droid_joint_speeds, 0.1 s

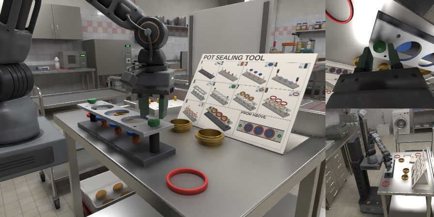R joints 48 18 109 0 53 98, 344 -313 127, 0 0 -100, -56 83 0, 38. Torso joints 519. Base. Camera 24 -754 273, 60 76 -24, 78 -62 -1

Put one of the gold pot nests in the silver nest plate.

[-0.13, 0.19, -0.25, 0.00, 0.07, -0.38, 0.17, -0.001, 0.000, 0.000, 0.00]
